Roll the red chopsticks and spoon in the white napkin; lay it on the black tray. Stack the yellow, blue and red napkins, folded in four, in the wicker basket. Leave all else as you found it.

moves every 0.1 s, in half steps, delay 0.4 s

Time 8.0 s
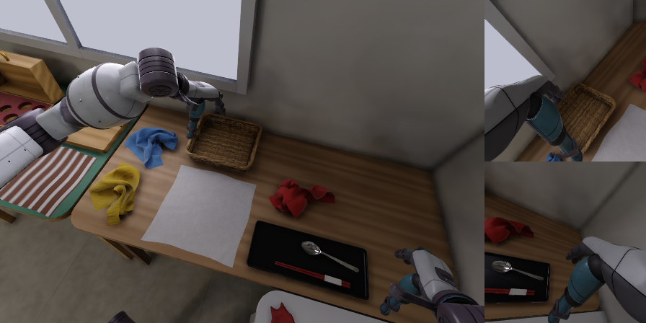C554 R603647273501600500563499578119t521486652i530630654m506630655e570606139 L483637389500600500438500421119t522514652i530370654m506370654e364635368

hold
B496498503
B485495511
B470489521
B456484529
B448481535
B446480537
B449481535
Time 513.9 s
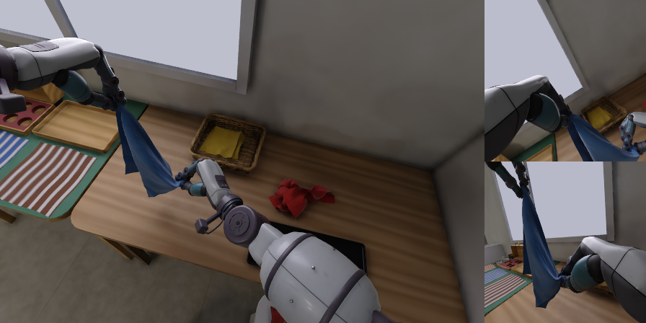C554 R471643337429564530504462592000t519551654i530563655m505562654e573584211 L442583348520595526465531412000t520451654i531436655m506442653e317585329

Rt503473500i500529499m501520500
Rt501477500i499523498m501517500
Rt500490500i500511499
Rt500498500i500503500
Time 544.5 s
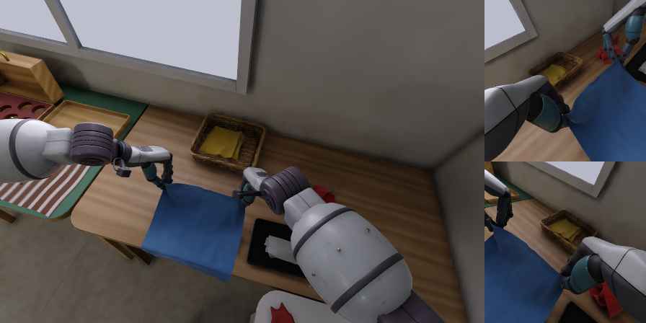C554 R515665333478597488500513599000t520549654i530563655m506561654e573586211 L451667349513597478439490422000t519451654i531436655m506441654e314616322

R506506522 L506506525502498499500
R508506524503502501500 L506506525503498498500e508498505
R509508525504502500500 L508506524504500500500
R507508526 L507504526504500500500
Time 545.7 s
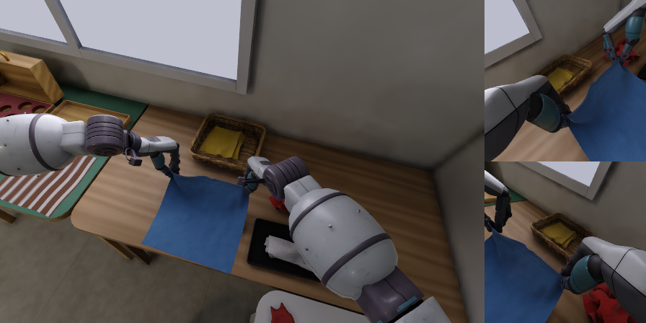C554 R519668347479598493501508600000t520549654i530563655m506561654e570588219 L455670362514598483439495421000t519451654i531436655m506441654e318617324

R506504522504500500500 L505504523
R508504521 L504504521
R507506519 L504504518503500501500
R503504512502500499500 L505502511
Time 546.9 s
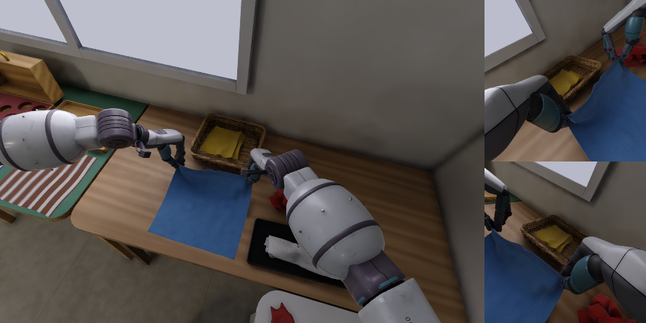C554 R522671357481598497501503600000t520549654i530563655m506561654e566592226 L457672372515598487439499421000t519451654i531436655m506441654e323619325

R492480472510502496500 L492478476510500496500
R490476464511502495500 L490474469512500497500
R489476462512502497500 L491474466512500497500e474488492
R487482461512502497500 L492478465512500497500
R489486460512500497500 L491482466512500497500
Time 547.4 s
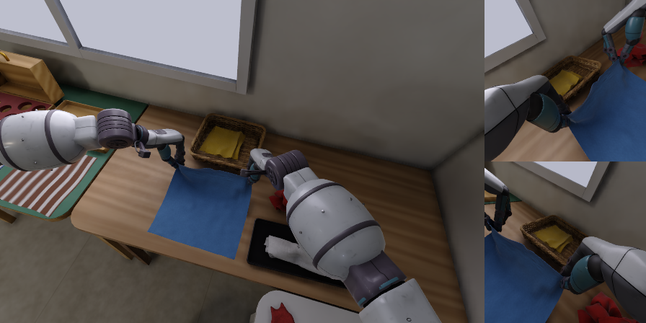C554 R522671356481598498501502600000t520549654i530563655m506561654e567591225 L457671372515598488439500421000t519451654i531436655m506441654e322618325

R488492458514500496500 L489490462514500496500
R488496454514502496500e519510446 L489496460515500498500
R485500448514502496500 L487500456517502497500
R484502447516502495500 L486500455517502497500
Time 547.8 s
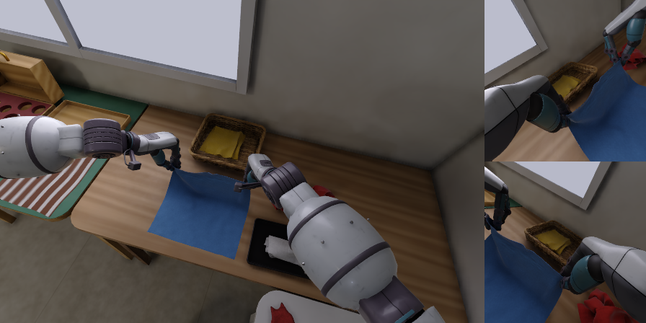C554 R520666349484598507503493600000t520548654i530562655m506561654e571590215 L455666365518598497439509421000t519451654i531436655m506441654e316617323

R484504444518502496500 L487502452518500496500
R483502442518502496500 L487502452518500496500
R484504444517502497500 L487506452518500496500e480510482
R484508447516502495500 L488508454517500497500
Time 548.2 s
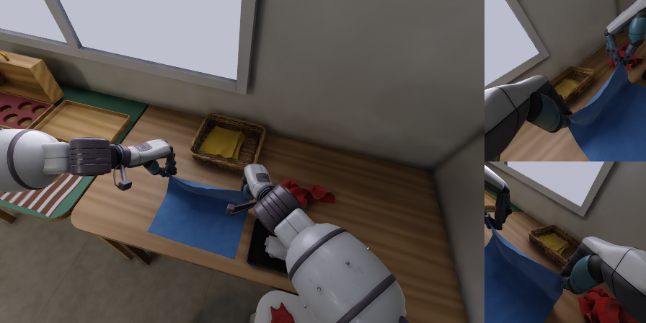C554 R517664339487598518504483598000t520548654i530562655m506561654e575592204 L453664357520598508439519423000t519451654i531436655m506441654e311618319

R485518448516502495500e502536442 L489518455517500497500
R486528450516502495500e499540444 L487528456517500497500
R485534453517502497500e495544447 L488534458517500497500
R486536455517500497500e492546449 L489534460514500496500
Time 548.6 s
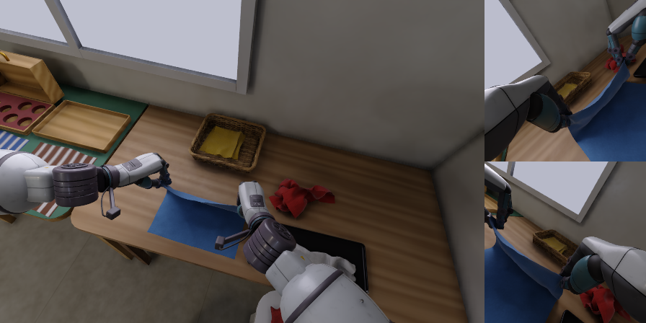C554 R514665328491595530504470595000t520548654i530562655m506561654e577601190 L450665348523595521440531427000t519451654i531436655m506441654e306621315

R488536458514500496500 L491532463514500496500
R487534461512502497500 L491532466514500496500
R489532462512502497500 L492530468512500497500
R490530464512502497500 L492530468512500497500
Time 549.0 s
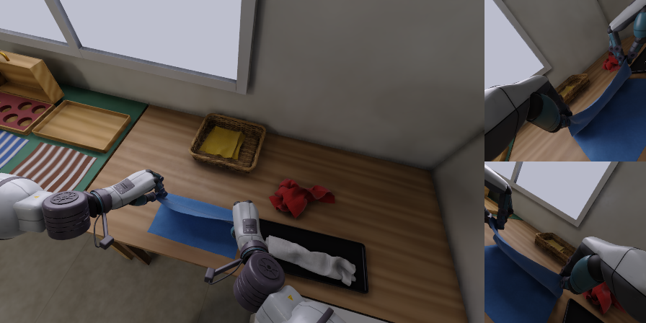C554 R511669318495591541505459591000t520548654i530562655m506561654e577609179 L448669339525591533440542431000t519451654i531436655m506441654e302626311

R491528466511502495500 L492528472512500497500
R492528468510502496500 L493528474511500498500
R491528470511500498500 L492528476511500498500
R491526475511500498500 L492526476511500498500
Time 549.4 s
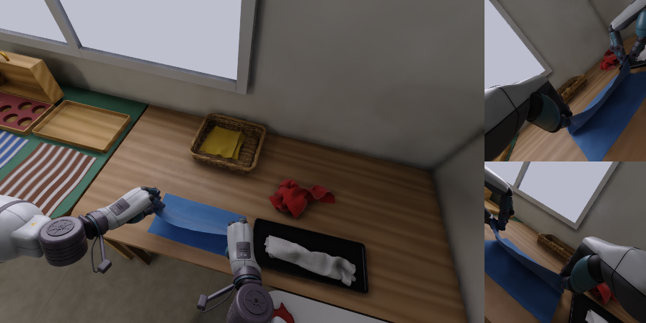C554 R508676310498587550504450587000t520548654i530562655m506561654e575617169 L446676332528587541441550436000t519451654i531436655m506441654e300632306

R494518483e493512488 L495518484
hold
hold
hold
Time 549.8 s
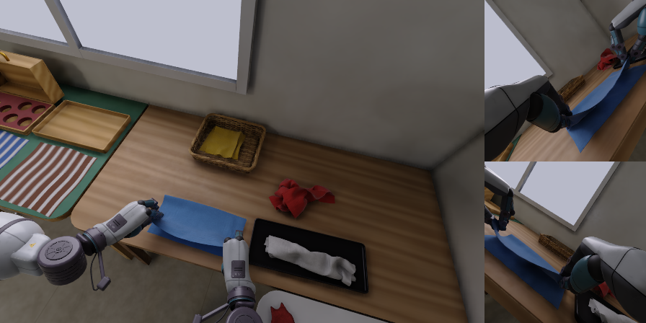C554 R507681303501582557503443582000t520548654i530562655m506561654e572624161 L444681326529582549442556440000t519451654i531436655m506441654e299637301

hold
hold
R496502498 L497500499
R494504494 L496502500
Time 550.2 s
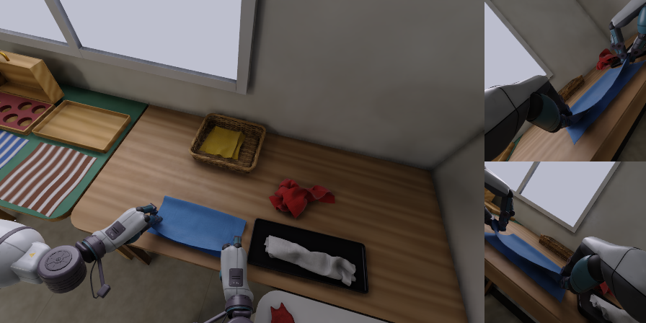C554 R506683301501581559503441581000t520548654i530562655m506560654e572625159 L444684324530581551442558442000t519451654i531436655m506441654e299639299

R493504493 L494504499
R494502494 L494504499
L496502500
hold
hold
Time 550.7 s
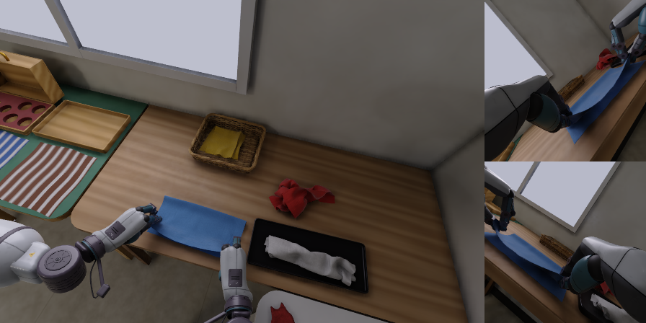C554 R505684300501581559503441581000t520548654i530562655m506560654e572625159 L443684324530581551442557442000t519451654i531436655m506441654e298639299

hold
R499500498t503516494i499490496m500497498 Lt504485495i498511496m500501499
Rt502506497i499501500m500505500 L499500498t503495497i499500499m500493500
R501500497t502494499i499512500m500514501 Lt503507499i499491499m500487501e500494504
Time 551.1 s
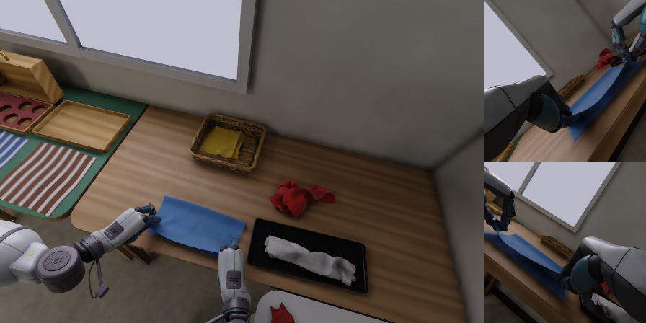C554 R505684300501581559503441581000t520548654i530562655m506560654e571626159 L442684324530581551442558442000t519451654i531436655m506441654e298639299

Rt502490499i500517500m500518501 L500500496t503512500i499485500m500482501
R501500497t502489500i500512498m500514501 Lt502513501i499482500m500486501
Ri500510499m500507500 L498502497t500508500i500490499
R499500498t500498500i500504500 Lt500502500i500497499
L499500498i500501500
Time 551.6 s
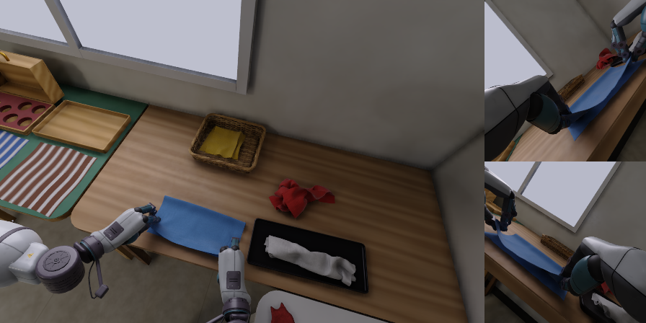C554 R504684299501581559503441581000t520547653i530564655m506565654e571626158 L442684324530581551442558442000t519452653i530435656m506435654e298638299

hold
Li500501500
hold
hold
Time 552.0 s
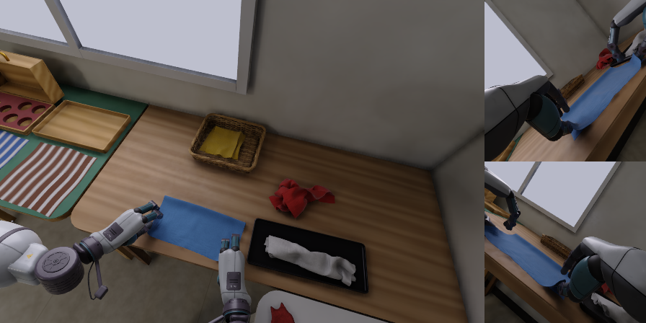C554 R504684299501581559503441581021t522537653i530579654m506579654e571626158 L442684324530581551442558442022t521463653i530421654m506421655e298638299

R497500488502502499500 L494500483
R495498477 L486500466
R495496473 L482498459
R497492476 L485494465500502500500
R499494484497500499500 L489494479498504501500
R503490493496500500500 L492492491497508502500
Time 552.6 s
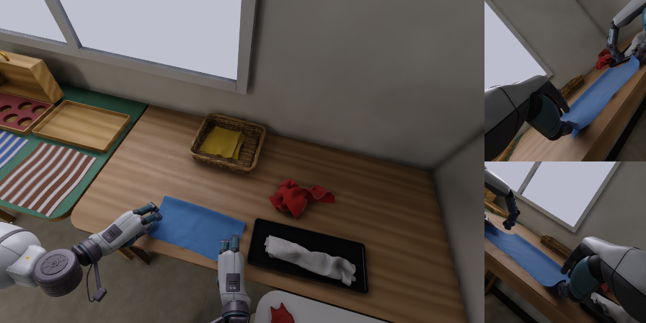C554 R504684298502581559504441581021t522537653i530579654m506579654e571626157 L441684321530581551442557442021t522463653i530422654m506421655e297638299

R506478499494500501500 L493484500494512506500
R511468498491502501500 L493476504491514508500
R513460499490502499500e516460507 L495470503491514508500
R513456502491502501500 L495468503491514508500e485446518
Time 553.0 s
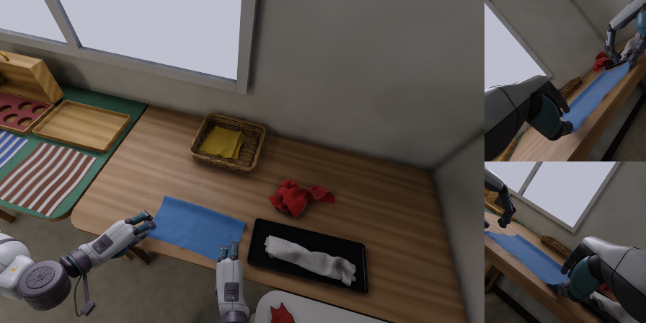C554 R504683293502581558503442581021t522537653i530579654m506579654e571624154 L439683315530581550441557443021t522463653i530422654m506421655e294638296

R514454503491500501500 L497468502493514507500
R512458504491500501500 L497468502494512506500
R508474502 L498480501
R503490501 L498492501498502501500
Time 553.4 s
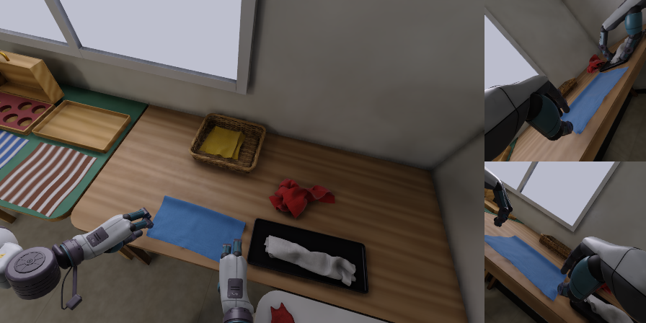C554 R506676293503584554505446584021t522537653i530579654m506579654e574619154 L437678315530586542433550446021t522463653i530422654m506421655e290629299

L500500500
hold
Rt500497500i500502500m500502500 L503500501498502501500t500502500i500498500m500498500
R508492502500502507500t500494500i500506500m500506500 L512498504498508504500t500505500i500494500m500495500
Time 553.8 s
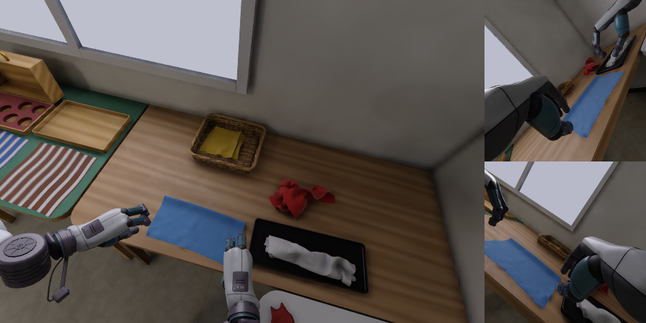C554 R508669293502587550505450587021t522537653i530579654m506579654e576612155 L437673315530588537428546449021t522463653i530422654m506421655e288621301

R515484502498502513500t500492500i500508500m500507500 L522494510498516508500t500508500i500491500m500491500
R521482504497502518500 L530494510496520509500t500510500i500490500m500489500
R521482503497504518500 L531494509495520510500t500511500i500490500m500489500
R521480503497504521500 L533494508495522510500i500493500
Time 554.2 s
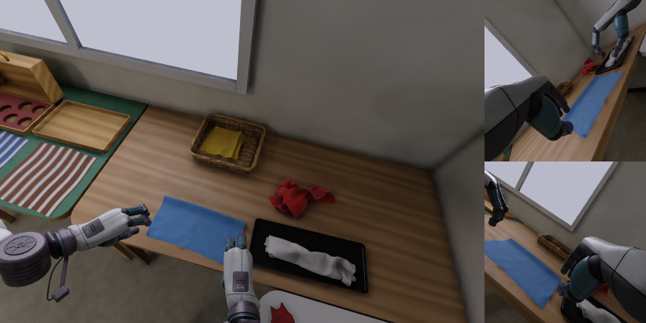C554 R508669293502587550505450587023t522536653i530580654m506580654e576612154 L437673315530588536427545449023t521464653i530421654m506420655e288621301

R521478503497502521500 L534494510496524512500
R526476505496502521500 L536496508496524512500
R526476505498504523500 L537498507494526513500
R528478507498504523500 L539498506494526513500e542472542
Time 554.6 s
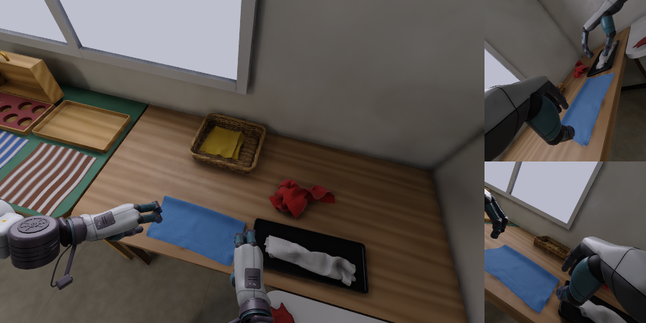C554 R511665294492587548514453587037t521529653i530587654m506586654e576609151 L443672317528591530417539459047t521475653i530408654m506408655e292618305

R529478505497504525500 L541498505492528514500
R532476506496504528500 L544500503492528514500
R535474507496504531500 L547502504492528514500
R535476507496504531500 L550504502492530514500
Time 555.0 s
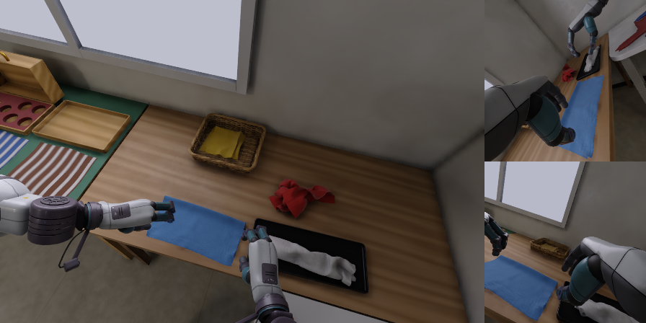C554 R516660295479586547523458588037t521529653i530587654m506586654e576604148 L451672318524595522408530474052t521478653i530406654m506406655e299615312

R536476508496504531500 L550508502492530514500
R537476507496506531500 L551510499492528514500
R536476508496506531500 L548512498494528513500e577476537
R533478508495504529500 L544514499494528513500
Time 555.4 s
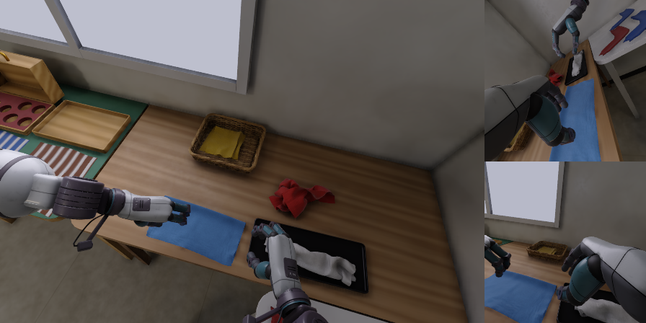C554 R522655296462581545533467588037t521529653i530587654m506586654e577599145 L460672319518597513402519492052t521478653i530406654m506406655e310610322

R529480508495504529500 L537514498494526513500
R523482507495504526500e503474505 L529516498494524513500
R519486505497504525500 L524518497495522510500
R518486506497504525500 L517520497497516507500
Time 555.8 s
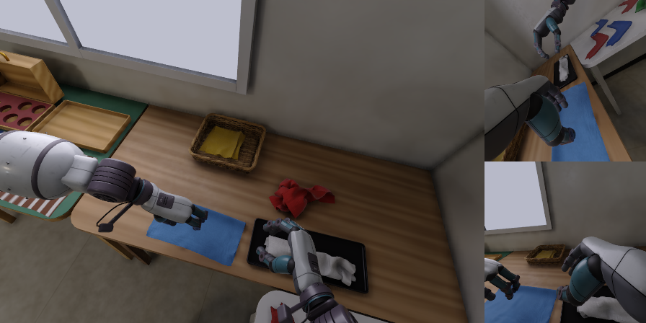C554 R529649298447572544543478588037t521529653i530587654m506586654e577595143 L470674319510599506401510513052t521478653i530406654m506406655e326605330

R512490504496504524500 L512526497498508504500
R509490504498504523500 L508532497499504503500
R507492503496502521500 L506536499
R504496502497502514500 L503524498500502500500
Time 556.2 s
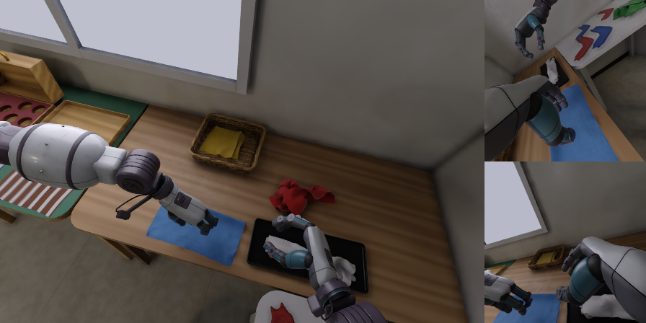C554 R533646299435562544548489587037t521529653i530587654m506586654e577589144 L476678318503600500404502529052t521478653i530406654m506406655e339603335

L502508499
L500498500500500500500e501492502
hold
hold
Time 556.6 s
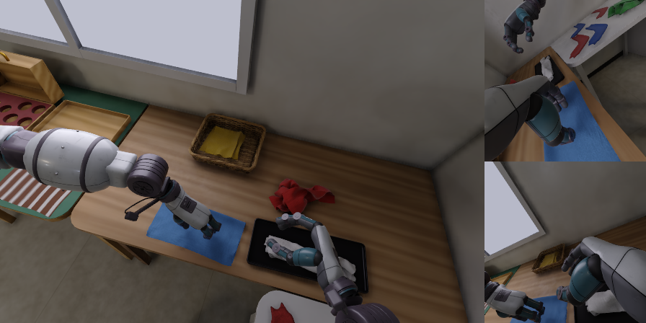C554 R535643300427552544551499586037t521529653i530587654m506586654e577590144 L477685317501600500405501532052t521478653i530406654m506406655e343606335

hold
hold
L500506500
L500512500
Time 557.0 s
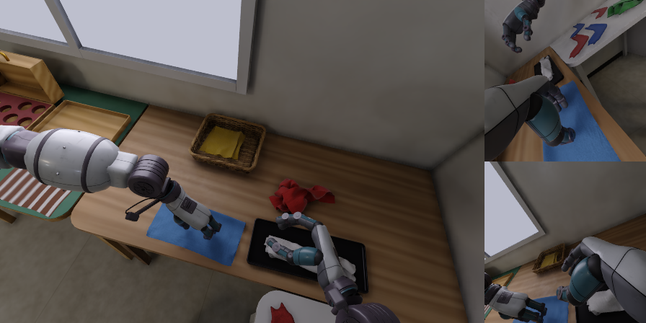C554 R535643300427551544551500586037t521529653i530587654m506586654e578590144 L478685317501600500405501532052t521478653i530406654m506406655e344606335

L498514501
L498512501
L500508500
hold
hold
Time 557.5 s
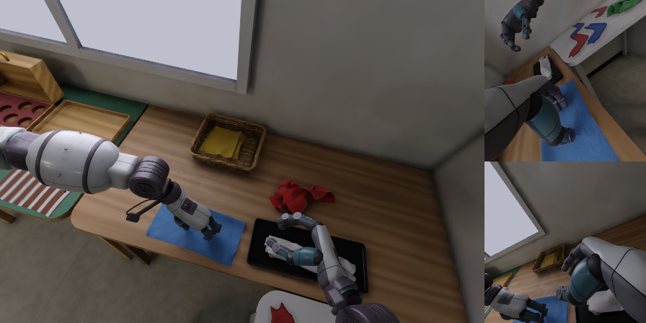C554 R535643300427552544551500586037t521529653i530587654m506586654e578590144 L478686317501600500405501532052t521478653i530406654m506406655e344607335

hold
L498502501
L498506501
L500508500
L502508499
L500508500
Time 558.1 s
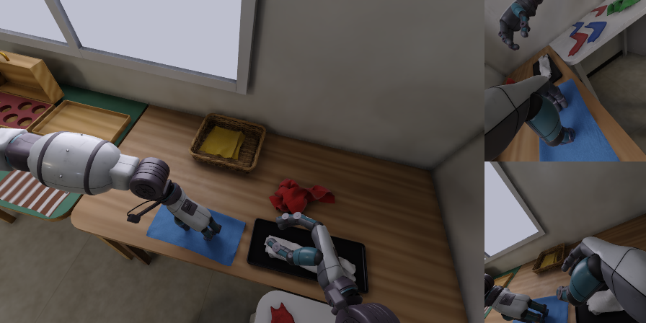C554 R535643300427552544551500586037t521529653i530587654m506586654e578590144 L478688317501600500405501532052t521478653i530406654m506406655e344608335

L499508498
hold
R501500502
hold
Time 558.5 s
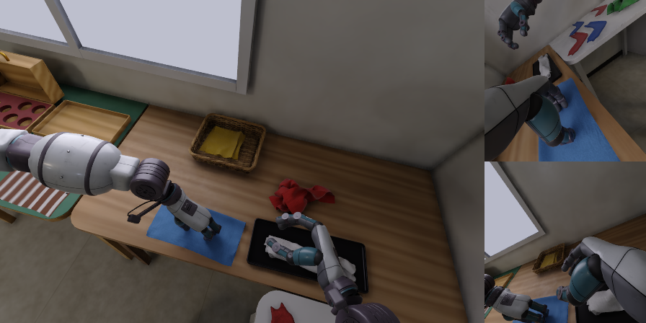C554 R535643300427552544551500586037t521529653i530587654m506586654e578590144 L477689318501600500405501532052t521479653i530406654m506406654e344608335

hold
Lm499499500
Lt501499500
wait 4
L500508500499500503500m501500500
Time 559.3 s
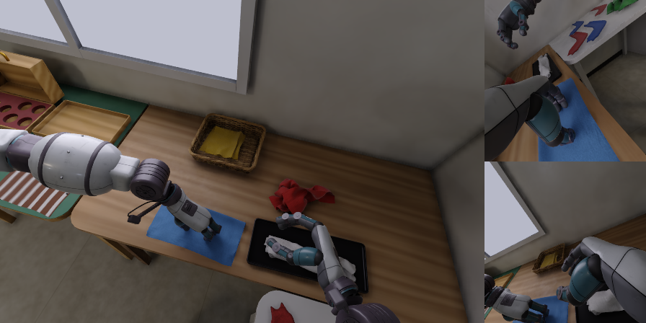C554 R535643300427552544551500586037t521529653i530587654m506586654e578590144 L477689317500600500405500532053t521479653i530406654m505405654e344608335

hold
Lt501499500m501500501
L498506501500500500500
Li500499501
hold
L499508498t499500500
Lt499498500i500502500m500502500
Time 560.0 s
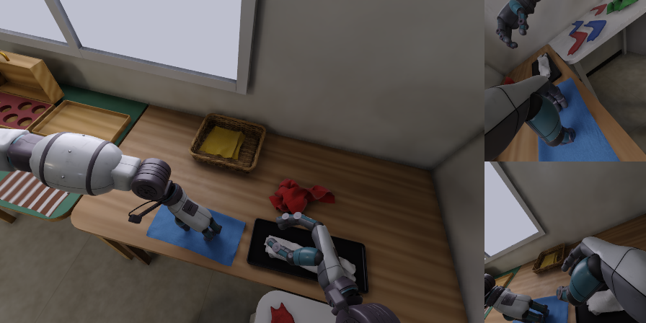C554 R535643300427551544551500586037t521529653i530587654m506586654e578590144 L478689317500600500405500532052t522478653i530406654m506406654e345608335

Lt499495500i500505500m500505500
Li500506500
Lt500496500i500506500m500505500
Lt500496500i500507500m500505500
Lt500496500i500507500m500505500
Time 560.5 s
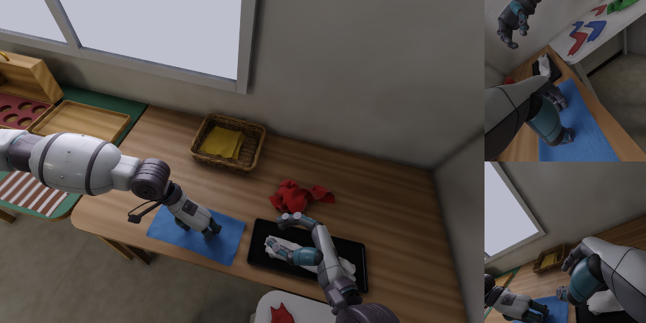C554 R535643300427552544551500586037t521529653i530587654m506586654e578590144 L478689317500600500405500532050t521477653i530407655m506407655e345608335

Lt500496500i500507499m499505500
L497508502t500496500i500508499m499505500
Lt500496500i500508499m500505500
Lt500496500m500505500
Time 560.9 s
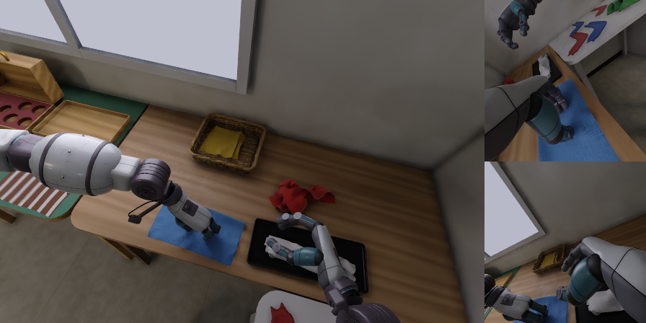C554 R535643300427551544551500586037t521529653i530587654m506586654e578590144 L478689317501600500405501532040t521472653i529411655m506413655e345608335

Lt500496500i500505500m500505500
Lt500495500i500504500m500505500
Lt500494500i500504500m500505500
Lt500494500i500505500m500505500
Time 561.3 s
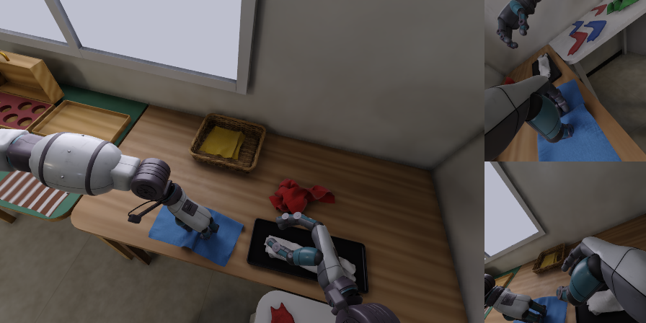C554 R535643300427552544551500586037t521529653i530587654m506586654e578590144 L477689317500600500405500532029t522468653i529419654m506419654e345608335

Lt500494500i500505500m500505500
Lt500493499i500505500m500505500
Lt500493499i500505500m500505500
Lt500493499i500505500m500505500
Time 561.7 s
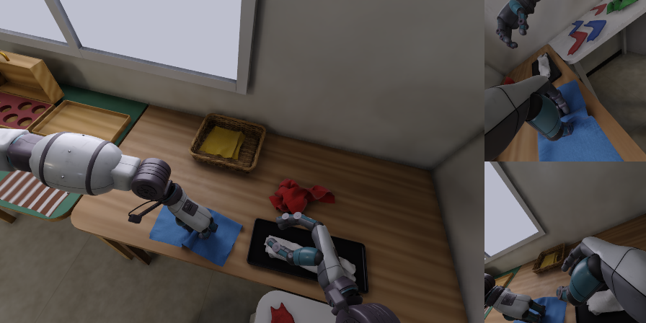C554 R535643300427551544551500586037t521529653i530587654m506586654e578590144 L477689318499600500405499532020t522465654i529424654m506425654e345608335

Lt500494500i500505500m500505500
Lt500495500i500506500m500506500
L497508499t500494500i500507500m500506500
L497508499t500499499i500508499m500502499
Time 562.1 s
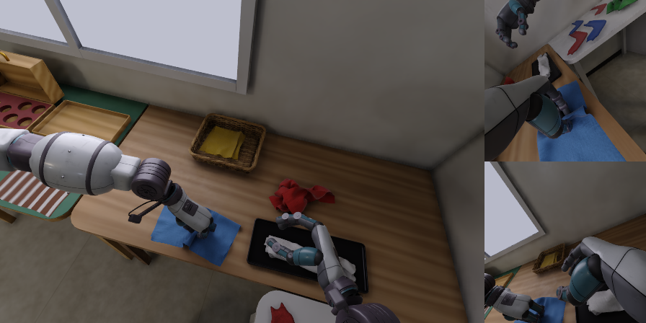C554 R535643300427552544551500586037t521529653i530587654m506586654e578590144 L478689317499600500405499532008t521459653i529429655m506431655e345608335

Lt501493498i500506498m500503498
Lt501487497i500509497m501505498
Lt502481495i500510496m501507498
Lm501506498
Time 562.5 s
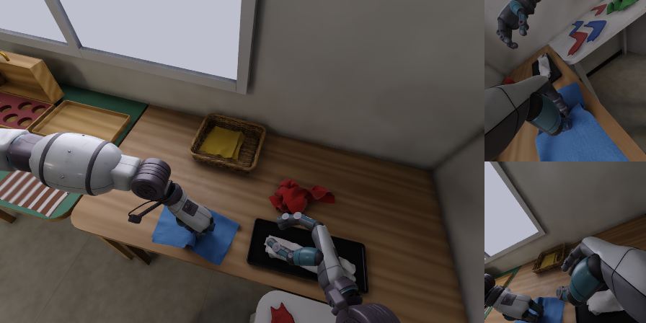C554 R535643300427551544551500586037t521529653i530587654m506586654e578590144 L478688317500600500405500532002t521457654i530433656m505436656e345608335

Lt502481494i499510496
Lm500505497
hold
hold
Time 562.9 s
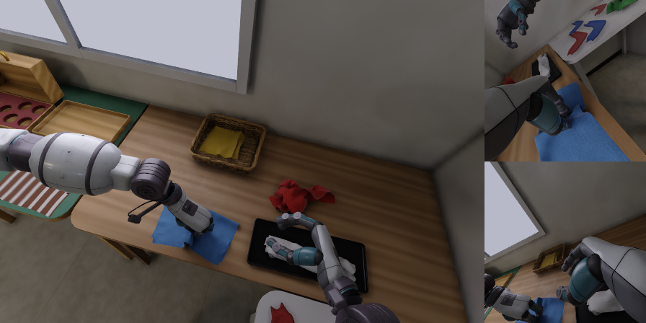C554 R535643300427552544551500586037t521529653i530587654m506586654e578590144 L477688317499600500405499532000t521456654i530438655m506438655e345608335

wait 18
L500488500
L500474500
L501464502
L500462500
L500458500
L500458500
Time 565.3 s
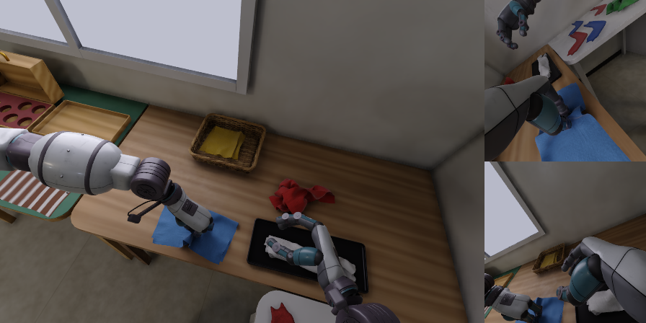C554 R535643300427552544551500586037t521529653i530587654m506586654e578590144 L477687317499600500405499532000t520456654i530438655m506439654e345608335

L498460501e498476504
L497460502e498474504
L497458507e492476503
L493456511
